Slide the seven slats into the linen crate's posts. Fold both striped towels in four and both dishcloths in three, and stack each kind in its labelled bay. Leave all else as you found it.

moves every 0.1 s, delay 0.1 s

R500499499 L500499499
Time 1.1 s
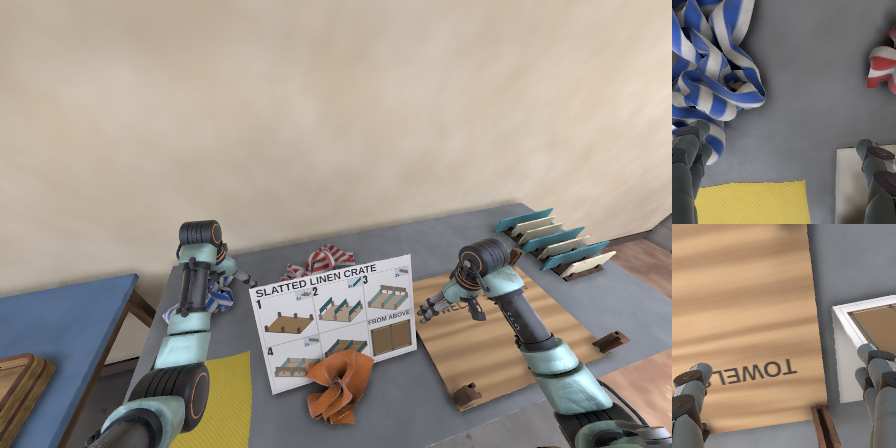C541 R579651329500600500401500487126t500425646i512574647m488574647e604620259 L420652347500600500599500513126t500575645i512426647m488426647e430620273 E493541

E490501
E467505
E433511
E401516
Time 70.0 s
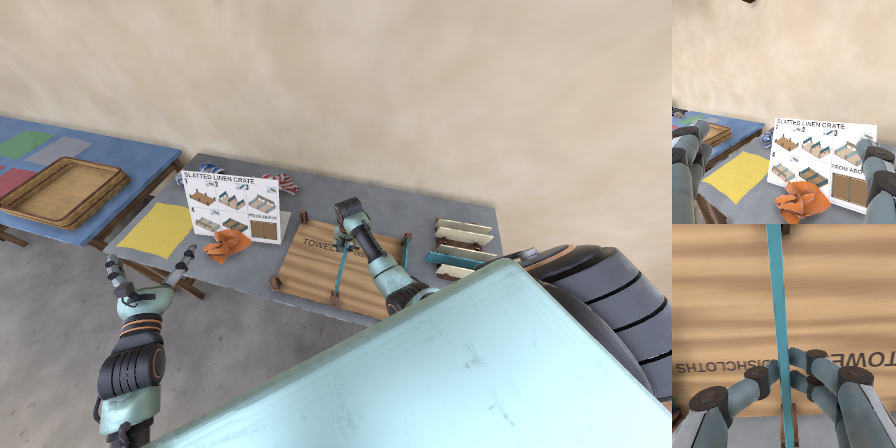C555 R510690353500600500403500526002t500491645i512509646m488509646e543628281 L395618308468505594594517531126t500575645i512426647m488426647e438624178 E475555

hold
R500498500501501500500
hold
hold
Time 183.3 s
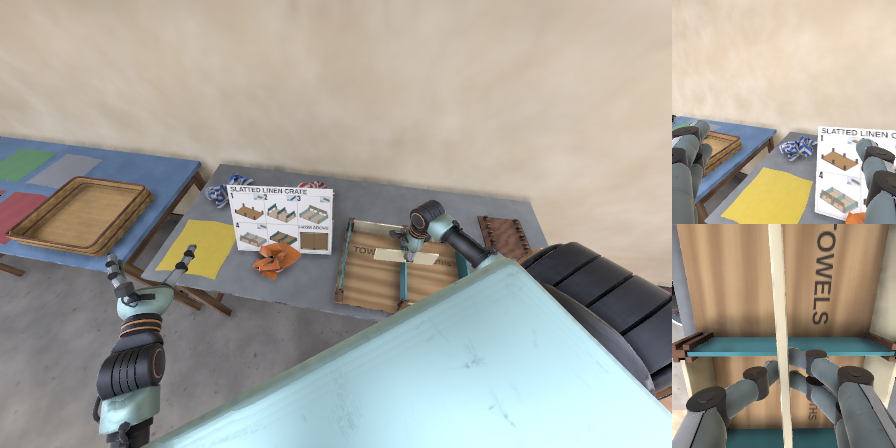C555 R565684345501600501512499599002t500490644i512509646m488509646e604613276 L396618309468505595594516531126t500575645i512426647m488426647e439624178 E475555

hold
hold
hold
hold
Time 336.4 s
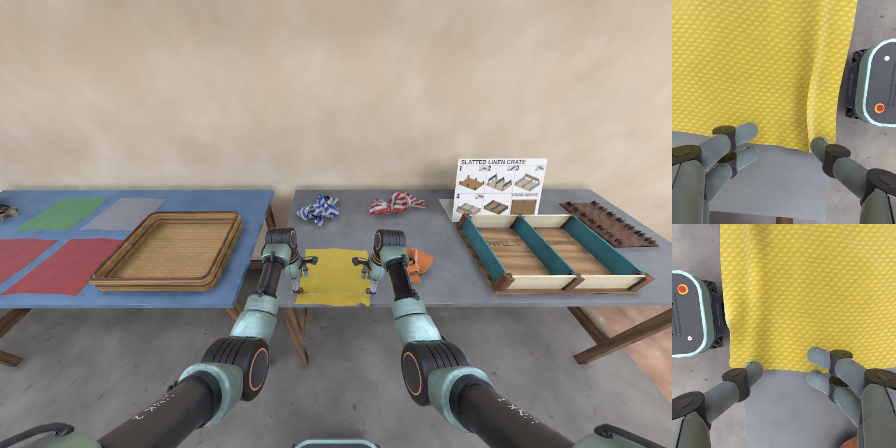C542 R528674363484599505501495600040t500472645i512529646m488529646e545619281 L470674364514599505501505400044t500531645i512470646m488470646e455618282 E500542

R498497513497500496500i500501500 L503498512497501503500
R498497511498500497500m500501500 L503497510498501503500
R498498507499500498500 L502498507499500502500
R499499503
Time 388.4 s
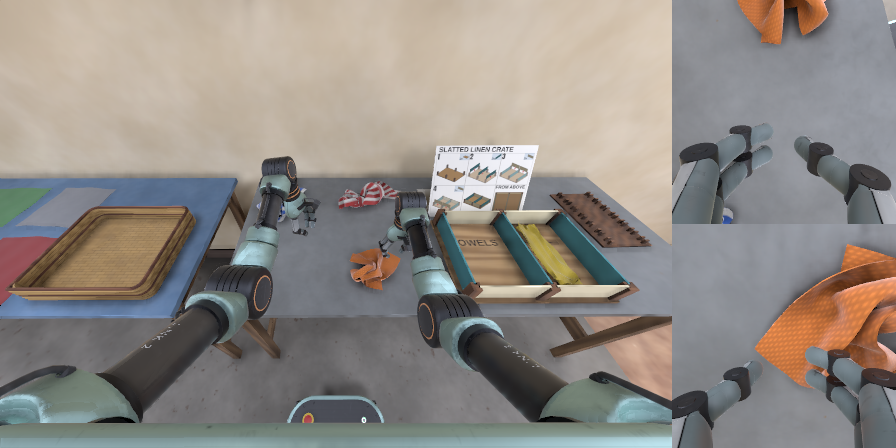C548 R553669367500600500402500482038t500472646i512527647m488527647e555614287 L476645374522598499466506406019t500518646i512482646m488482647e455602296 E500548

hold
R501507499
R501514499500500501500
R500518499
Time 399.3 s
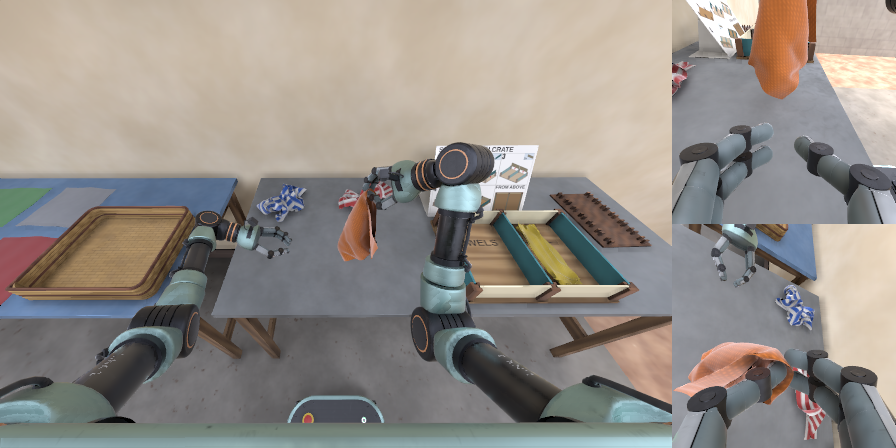C548 R522594361444566550498439579000t500494642i512508644m488510645e552617283 L459650359591541500500500400019t500518646i512482646m488482647e420614282 E500548

R498499500493507507500
R498499500493507507500
R499499500493507506500
R499499500492508507500
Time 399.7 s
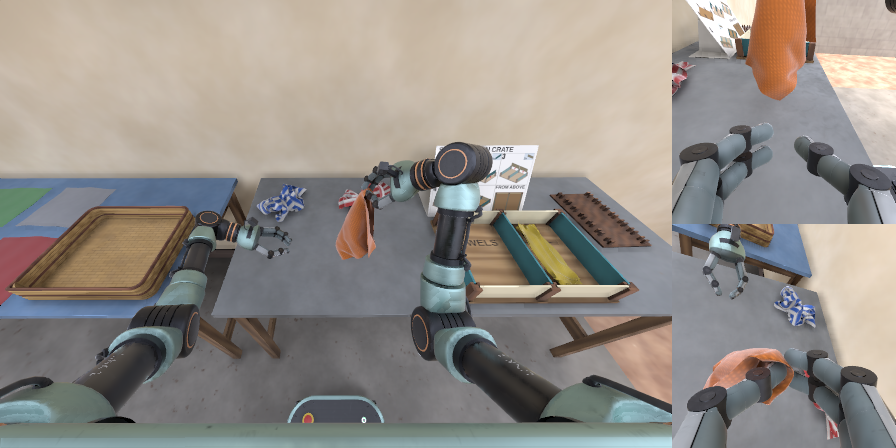C548 R521594361443566549513448585000t500494642i512508644m488510645e552617283 L459650359591541500500500400019t500518646i512482646m488482647e420614282 E500548

R499499500492508507500
R499500500493508507500
R499500500493507506500
R499500500493507506500
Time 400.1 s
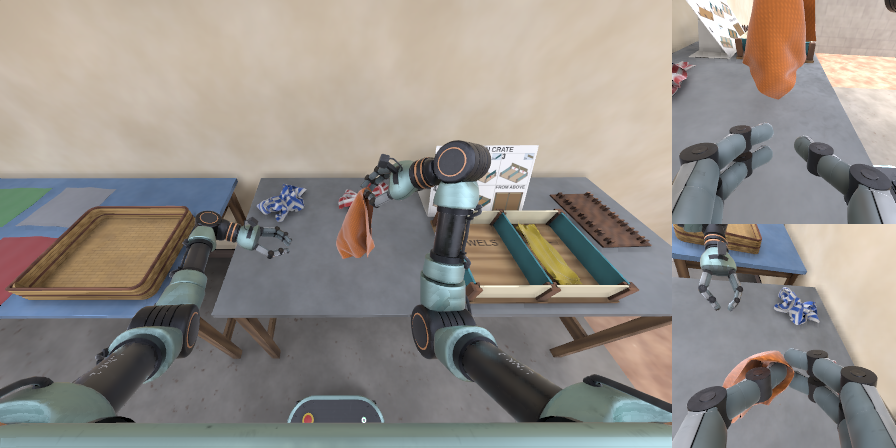C548 R521594362442566548528460587000t500494642i512508644m488510645e552617283 L459650359591541500500500400019t500518646i512482646m488482647e420614282 E500548

R499499500493508507500
R499499500493508507500
R499499500493507507500
R498499500493507507500
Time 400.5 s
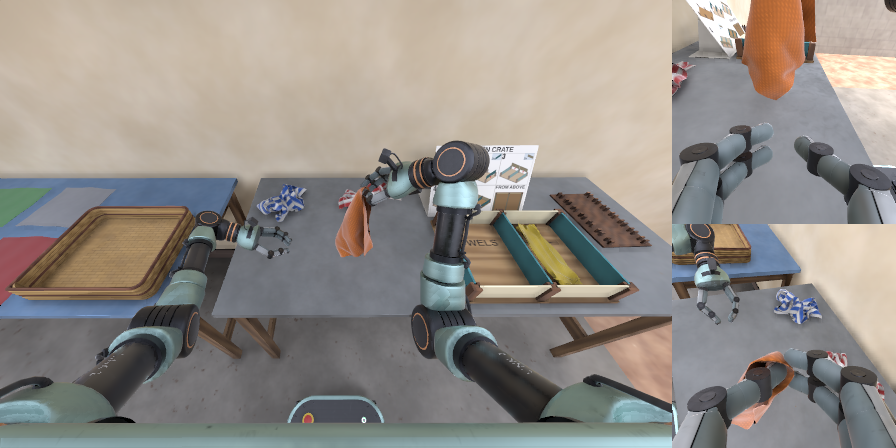C548 R520594362441565548541473587000t500494642i512508644m488509645e552617284 L459650359591541500500500400019t500518646i512482646m488482647e420614282 E500548

R499500500493507506500
R499500500494506505500
R499499500496504503500
R500499499498502502500
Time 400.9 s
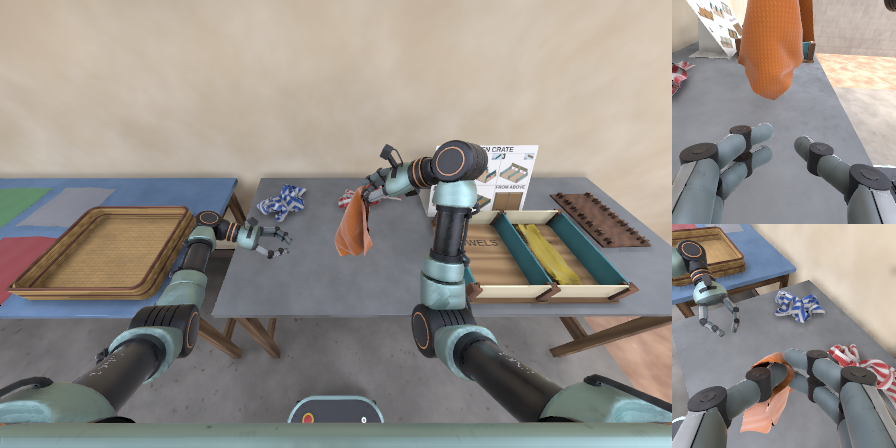C548 R519594363440565547551486585000t500494642i512508644m488509645e553616284 L459650359591541500500500400019t500518646i512482646m488482647e420614282 E500548

R500499499499501501500
hold
hold
hold
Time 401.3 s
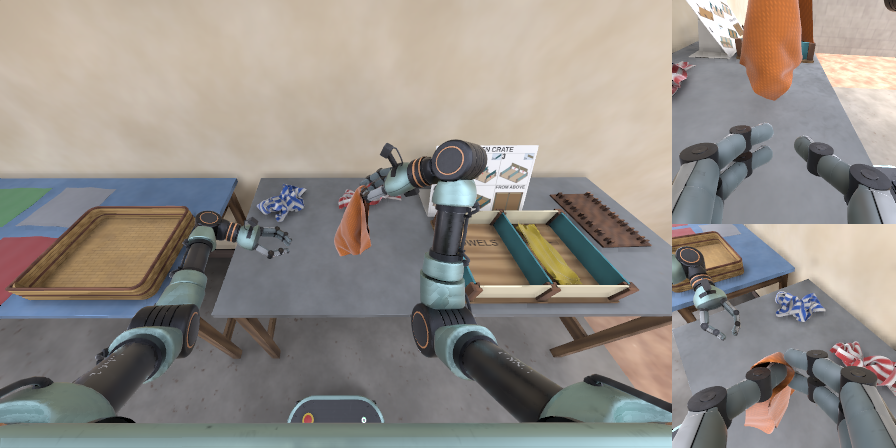C548 R519594363440565547553489584000t500494642i512508644m488509645e552616284 L459650359591541500500500400019t500518646i512482646m488482647e420614282 E500548

hold
hold
hold
hold
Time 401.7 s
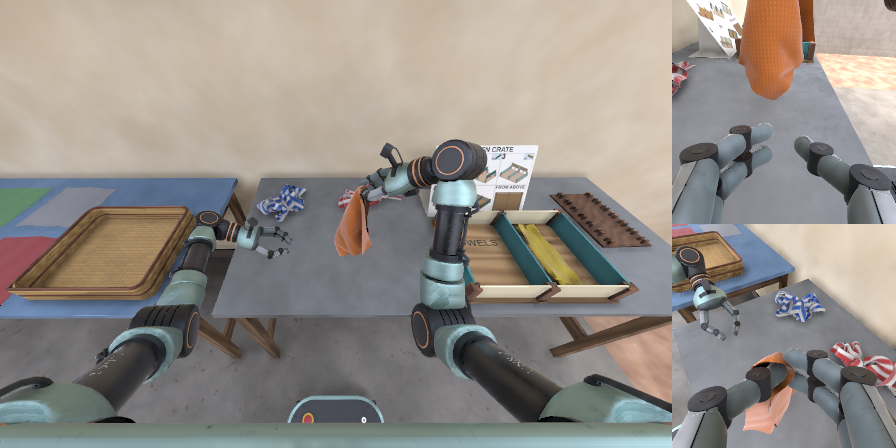C548 R519594363440565547553488584000t500494642i512508644m488509645e552616284 L459650359591541500500500400019t500518646i512482646m488482647e420614282 E500548

hold
hold
hold
hold
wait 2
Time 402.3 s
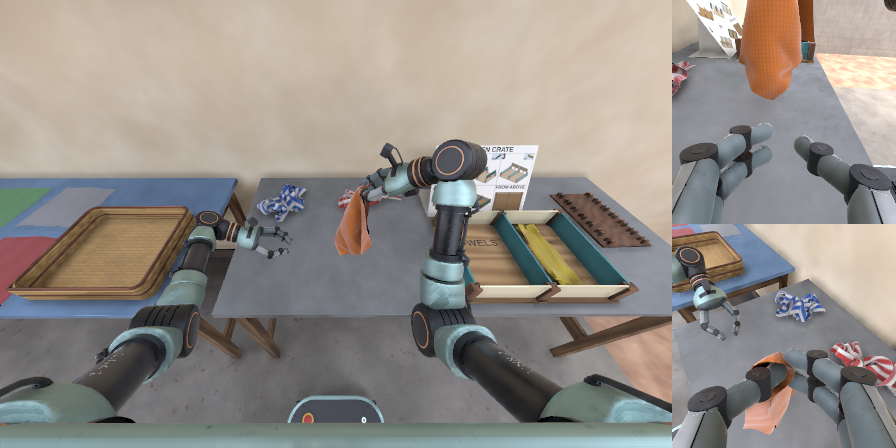C548 R519594363440565547553488584000t500494642i512508644m488509645e552616284 L459650359591541500500500400019t500518646i512482646m488482647e420614282 E500548

hold
R499499500 L501499500500499499500t500504500i500496500m500496500
R497499502 L502498500500498499500
R495499504 L504498500501497499500i500497500
R493499506500499500500 L505497501501495499500
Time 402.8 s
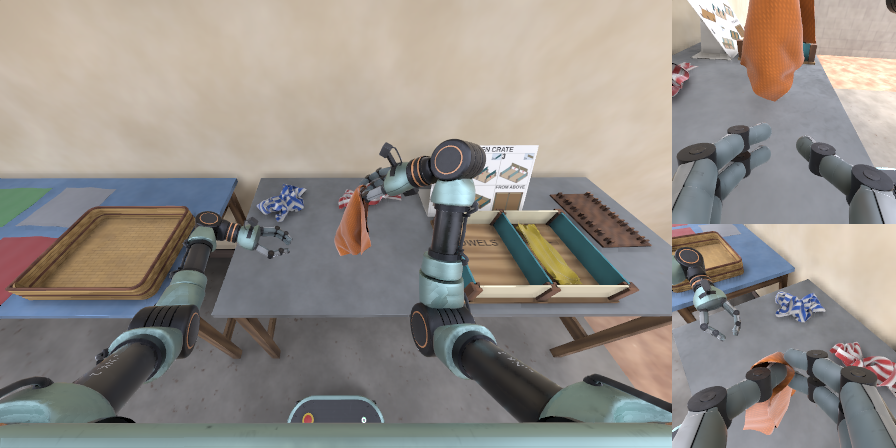C548 R518594364440565547553489584000t500494642i512508644m488509645e552616284 L459650360592540501501500400024t500521646i512480646m488480647e420615282 E500548

R491500508500498500500 L506496502500494498500
R489500510 L506496502500493498500
R489499511500499501500 L507496503501493498500
R489498511501498500500 L507496503501493497500
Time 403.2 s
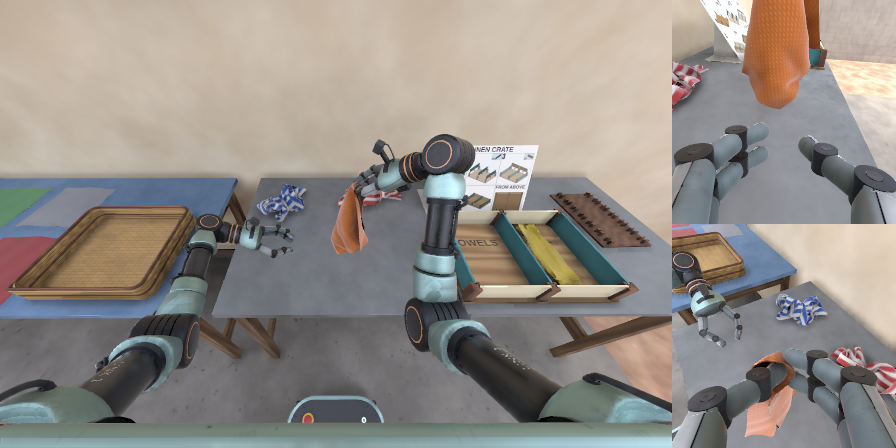C548 R515594367439565545551489585000t500494642i512508644m488509645e548614286 L461649361592538509509500400026t500522646i512479646m488479647e420618278 E500548

R489499510501498500500 L507495503501493497500
R489500510 L507496502500493498500
R489499510500499500500 L507495502501493498500
R489499511500498500500 L506495502501493497500
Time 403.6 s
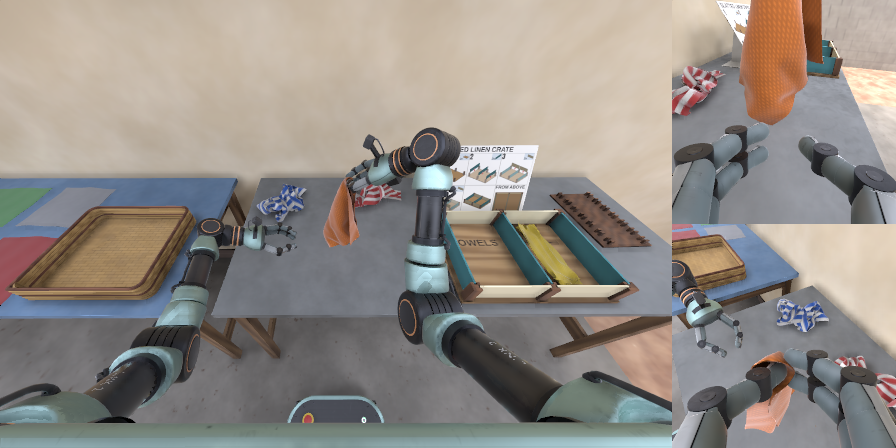C548 R510594372438564544549489586000t500494642i512508644m488509645e545611289 L464647363592535518519500402026t500522646i512479646m488479647e421621273 E500548

R489499511 L506495502501492497500
R489500511500499500500 L506495502500492497500
R489499510501499500500 L506495502500493498500
R489499510501498500500 L506495502501493498500
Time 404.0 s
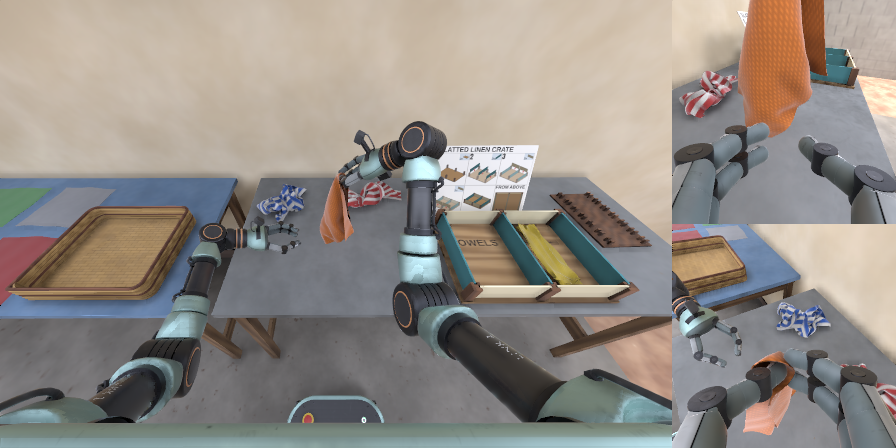C548 R505594377437565543547489587000t500494642i512508644m488509645e543607292 L467645364590531529530500405026t500522646i512479646m488479647e422624268 E500548

R489499510 L506495502501493498500
R489498511500498500500 L505495502501493498500
R489499511 L505495502501493498500
R489499510500499500500 L505494502502493498500
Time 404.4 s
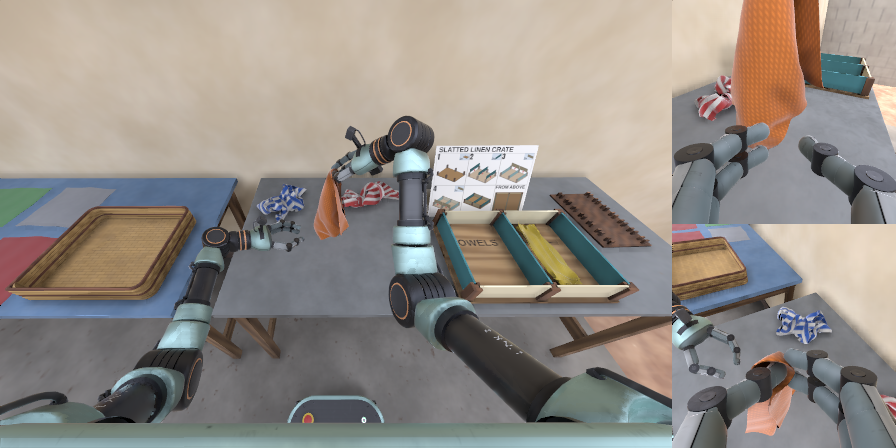C548 R500594382436565541545488589000t500494642i512508644m488509645e541603294 L469643366588529538540500408026t500522646i512479646m488479647e423626264 E500548

R489499510500499500500 L505494501502493498500
R489499510500498501500 L505493501501492498500
R489499510 L505494502501492498500
R489499511501499500500 L505494502502493498500
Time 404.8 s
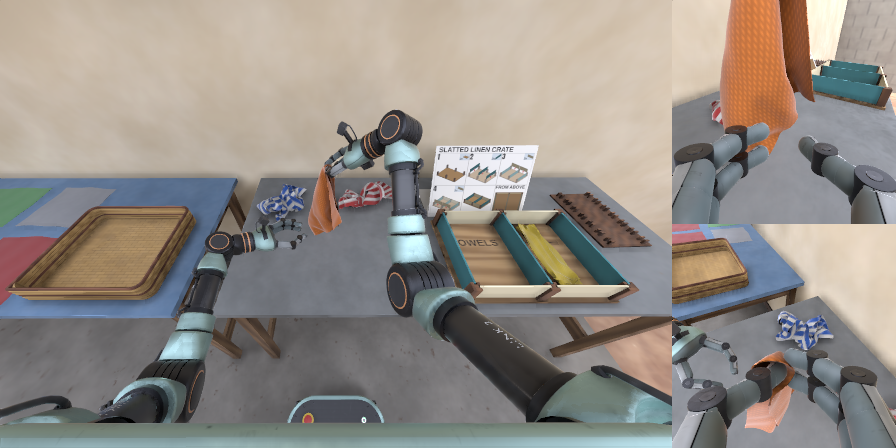C548 R495594387435565539543489590000t500494642i512508644m488509645e539599298 L471641367584525548549501413026t500522646i512479646m488479647e425628260 E500548

R489499511501499500500 L505494502501493498500
R490499510500498500500 L504493502501493498500
R489498510 L504493501502493498500
R489499510500499500500 L505494501502493498500
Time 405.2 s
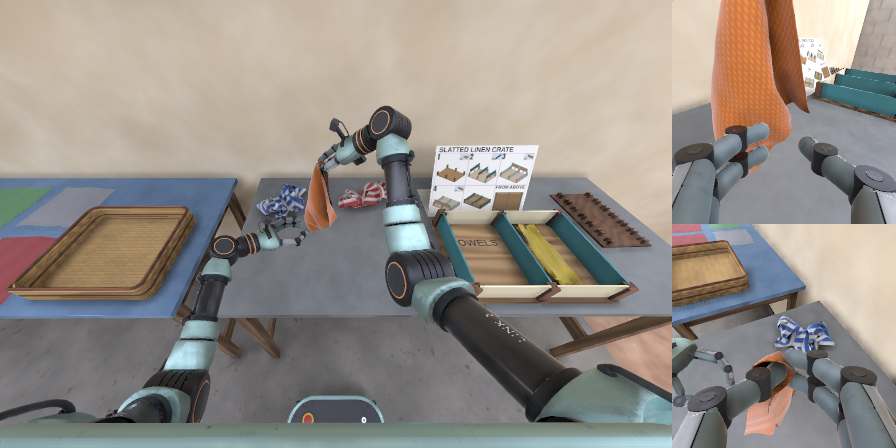C548 R490594392434564538541489591000t500494642i512508644m488509645e538594301 L472638369579522557558500419026t500522646i512479646m488479647e428630256 E500548

R489499510500499500500 L505493501501493498500
R489499511501498500500 L504493501501493498500
R491499509 L503493501501493498500
R492499507500499500500 L502494501501494499500
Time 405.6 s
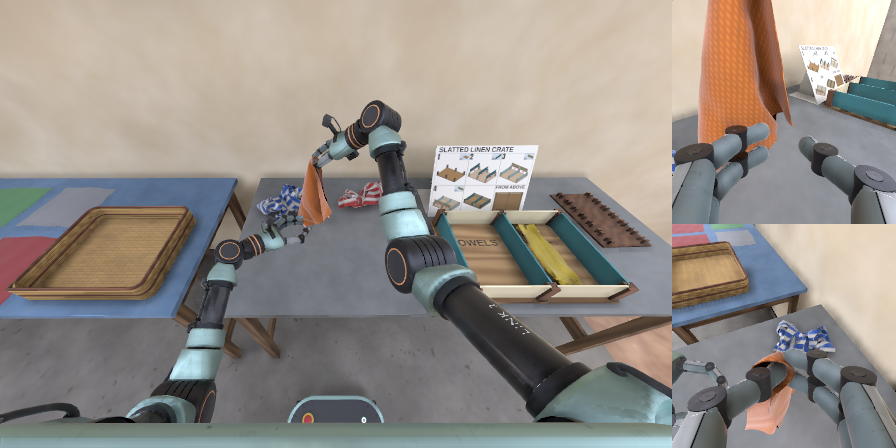C548 R485594397433565536539489592000t500494642i512508644m488509645e538587304 L474636370574519565566500425026t500522646i512479646m488479647e432631252 E500548

R494499505 L502496500501496499500
R496499503 L502497500
R498499501 L501499500500499500500
hold
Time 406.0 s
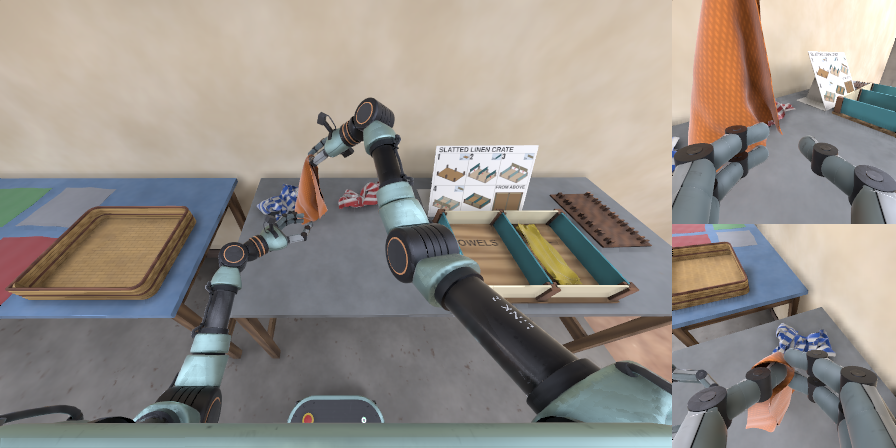C548 R482594400433565536538489592000t500494642i512508644m488509645e537583306 L475634371570517570571500429026t500522646i512479646m488479647e434632251 E500548

hold
hold
hold
hold
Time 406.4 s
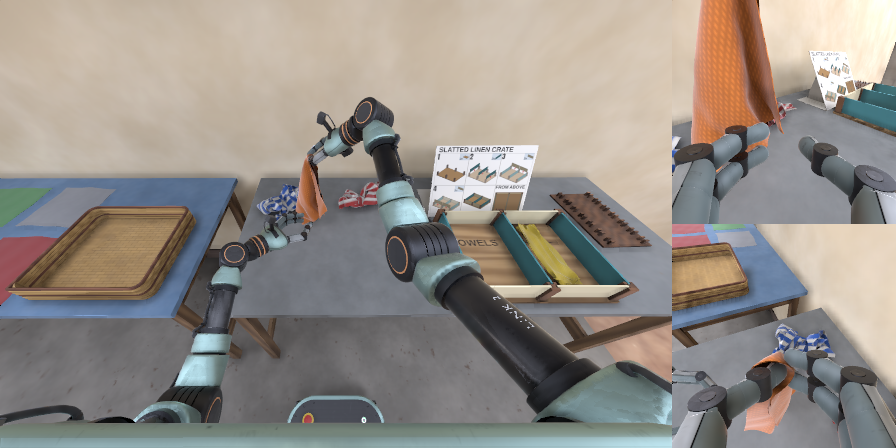C548 R482594400433565536538489592000t500494642i512508644m488509645e537582306 L475634371569517570571500430026t500522646i512479646m488479647e434632251 E500548

hold
hold
hold
hold
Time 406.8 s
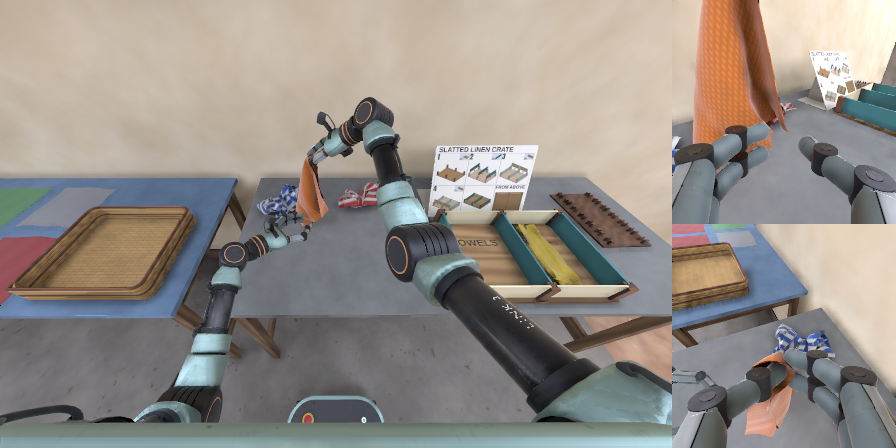C548 R482594400433565536538489592000t500494642i512508644m488509645e537582306 L475634371569517570571500430026t500522646i512479646m488479647e434632251 E500548

hold
hold
hold
hold
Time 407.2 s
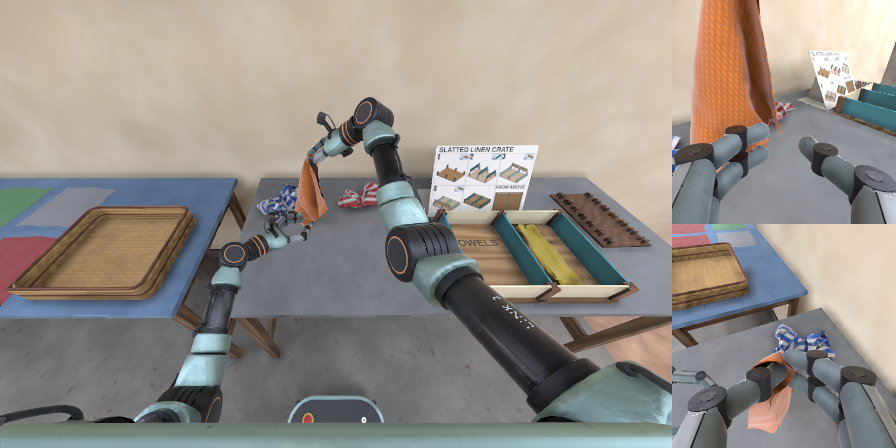C548 R482594400433565536538489592000t500494642i512508644m488509645e537582306 L475634371569517570571500430026t500522646i512479646m488479647e434632251 E500548

L504499503
L508499507
L512499513
L516500517
L518500518
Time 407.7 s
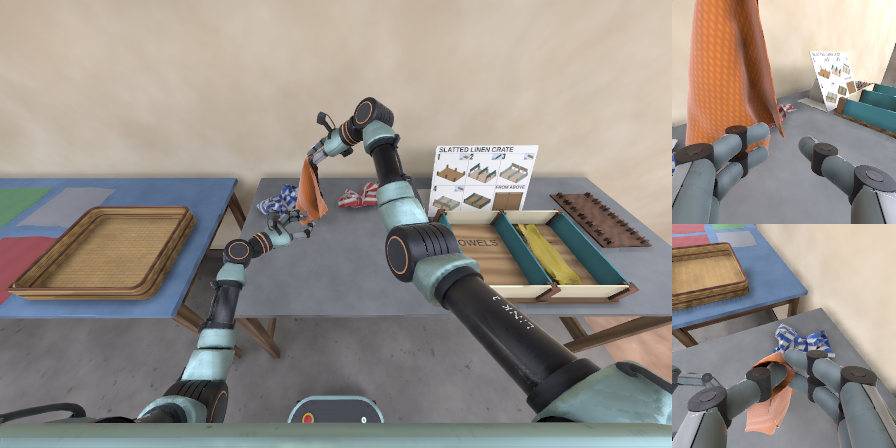C548 R482594400433565536538489592000t500494642i512508644m488509645e537582306 L478634374569517570571500430026t500522646i512479646m488479647e437631254 E500548

L518500518
L518501518
L517503517
L514503512
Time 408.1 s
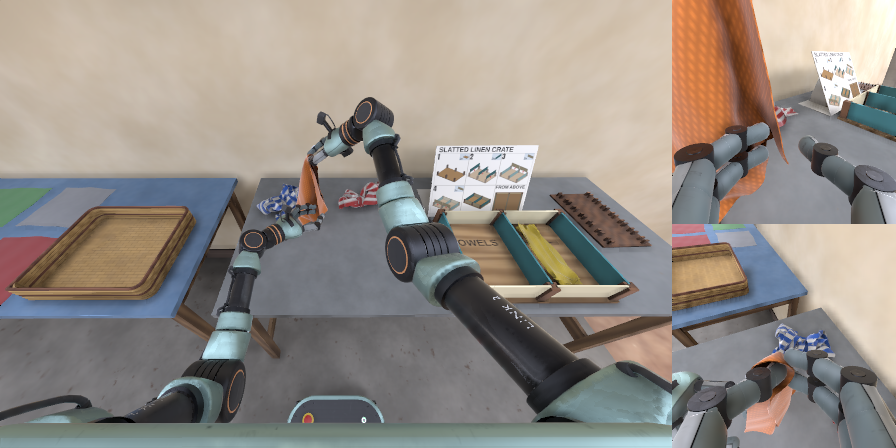C548 R482594400433565536538489592000t500494642i512508644m488509645e537582306 L485635382569517570571500430026t500522646i512479646m488479647e444629262 E500548

L510502508
L505501504
hold
hold
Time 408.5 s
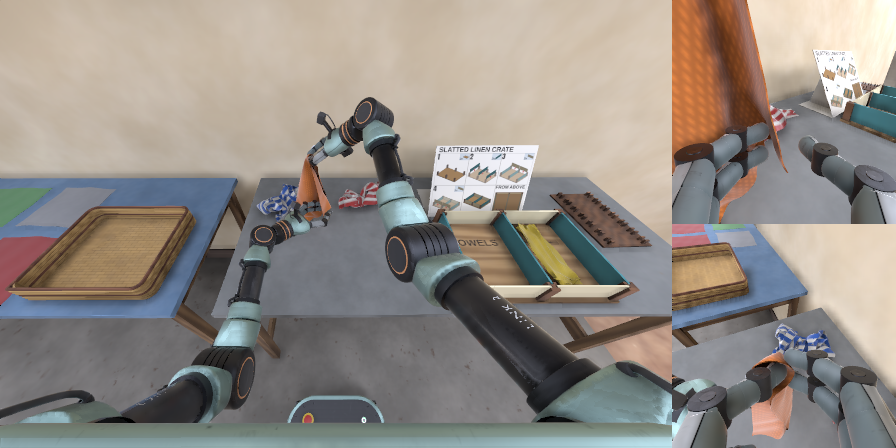C548 R482594400433565536538489592000t500494642i512508644m488509645e537582306 L489636387569517570571500430026t500522646i512479646m488479647e447627266 E500548

hold
hold
L499500499t500494500i500505500m500506500
L498500500
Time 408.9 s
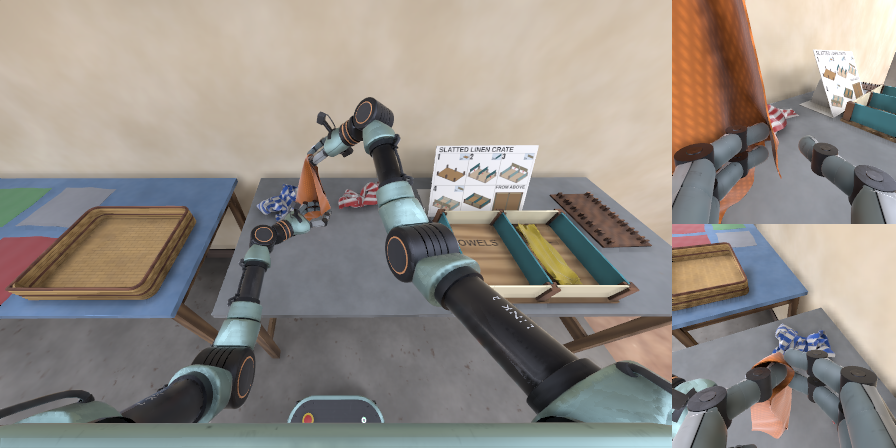C548 R482594400433565536538489592000t500494642i512508644m488509645e537582306 L489636387569517570571500430026t500522646i512479646m488479647e447627266 E500548

Lt500494500i500505500m500506500
L498499501t500494500i500505500m500506500
Lt500494500i500505500m500506500
L498499501t500494499i500505500m500506499
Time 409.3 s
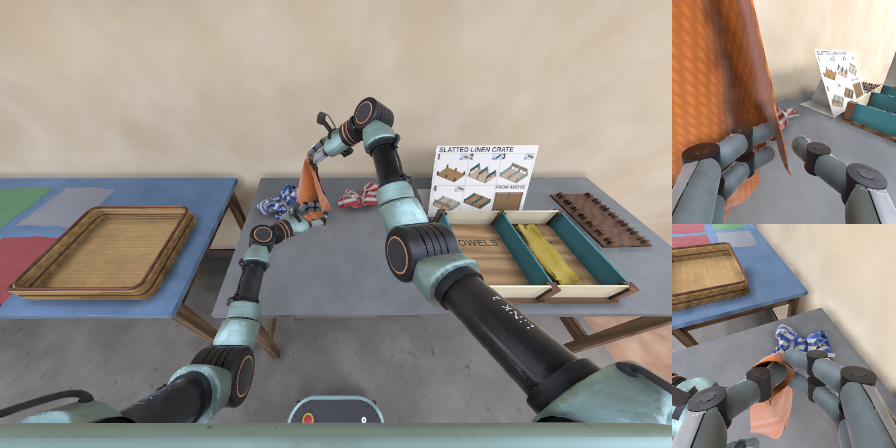C548 R482594400433565536538489592000t500494642i512508644m488509645e537582306 L489636387569517570571500430013t500515646i512484647m488485647e447627267 E500548

Lt500494500i500505500m500507499
L499499501t500495500i500505500m500506500
L499499500t500495500i500505500m500505500
L499499500t500495500i500505500m500505500
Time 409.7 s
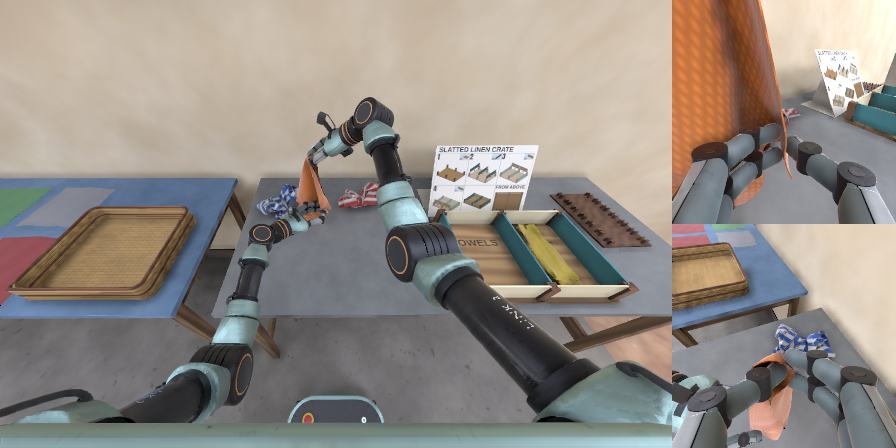C548 R482594400433565536538489592000t500494642i512508644m488509645e537582306 L488636388569517570571500430000t500508646i512490647m488493647e446627267 E500548

Lt500494500i500505500m500506500
Li500506500m500507499
Lt500498498i500507499
Lt500489495i500507497m500510496
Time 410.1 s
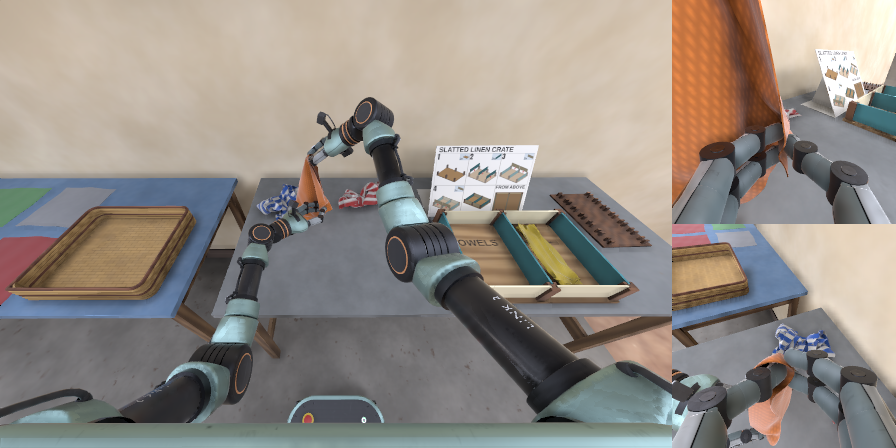C548 R482594400433565536538489592000t500494642i512508644m488509645e537582306 L488636388569517570571500430000t500506648i512493648m488494649e446627267 E500548

Lt500477488i500515492m500518491
Lt500468480i500522487m500525485
Lt500467478i500524486m500528484
Lm500527484
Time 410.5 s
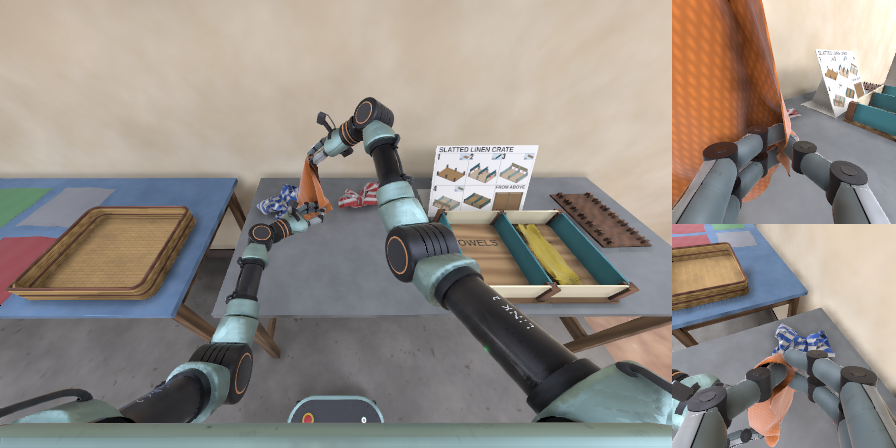C548 R482594400433565536538489592000t500494642i512508644m488509645e537582306 L488636388569517570571500430000t500505647i512496647m488495648e446627267 E500548

hold
hold
R503499498501499500500 L499499499500500501500
R506499498502499499500 L498498500499501502500
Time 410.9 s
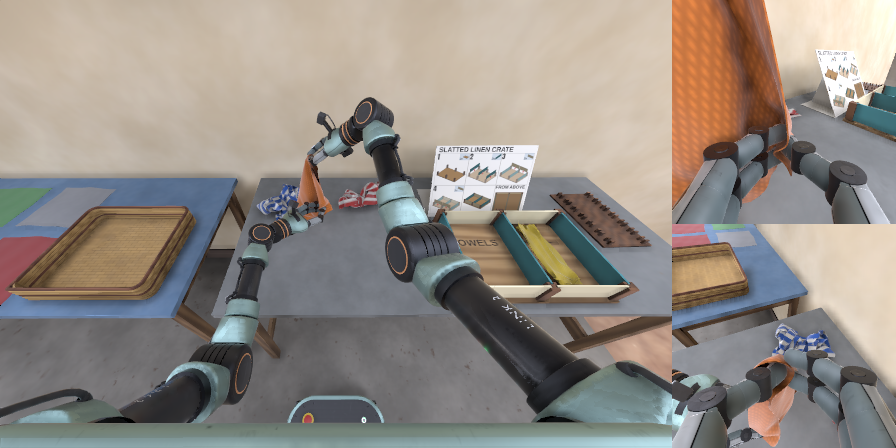C548 R482594400433565536538489592000t500494642i512508644m488509645e537582306 L488636388569517570571500430000t500504646i512496647m488495648e446627267 E500548

R511499497503499498500 L497497500498502503500
R515499496503499498500 L495496500497502503500
R518501496504498497500 L494495500496502504500
R520501496505498496500 L494494501495503506500
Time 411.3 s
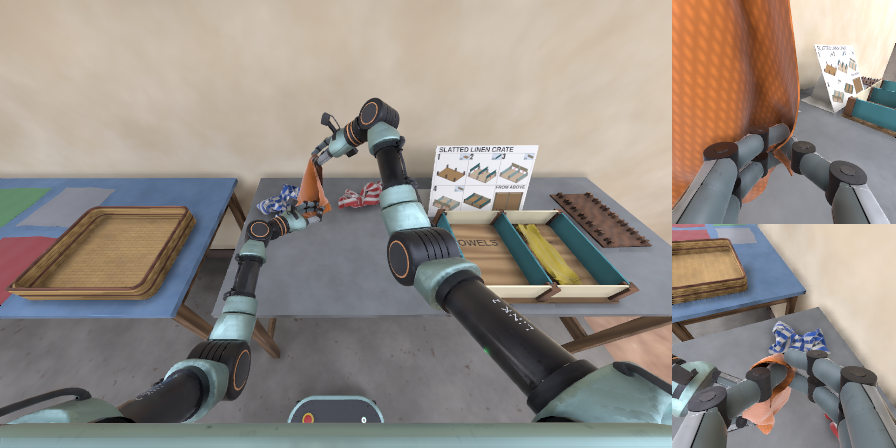C548 R486594399433565537536485592000t500494642i512508644m488509645e539585305 L486636388570522568570500428000t500504646i512497647m488495648e445626269 E500548

R520502495505498496500 L494493501495503506500
R520502495505498496500 L494493501495503506500
R519502495505498496500 L494494501495503506500
R519502496506497496500 L494493501495503506500
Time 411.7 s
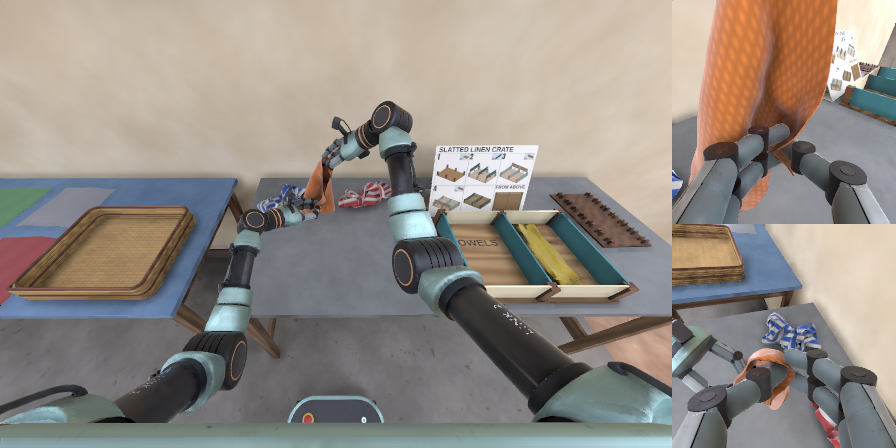C548 R494595398436566540532476592000t500494642i512508644m488509645e542590303 L484634389571532563567500425000t500504646i512497647m488496648e442624273 E500548

R517503496505496496500 L496493501494502506500
R517504496504496496500 L497492501495501506500
R517505496504495496500 L497491501495500506500
R517506496504494495500 L497491500495499506500
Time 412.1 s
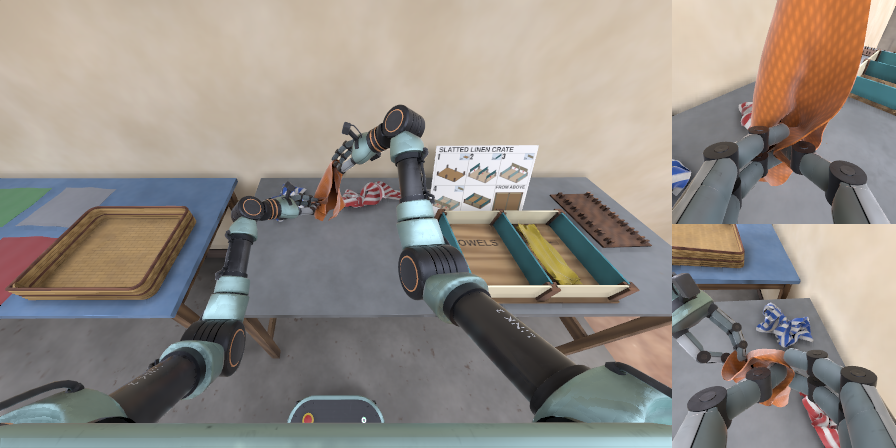C548 R502596397438566542526468591000t500494642i512508644m488509645e545594302 L482631390569543558564500424000t500504646i512497647m488496648e441621277 E500548

R516507496504494495500 L497491501495499505500
R516508495504494496500 L497491501495499505500
R515509496504495496500 L497491501495499506500
R514509496504495495500 L498490501496499506500
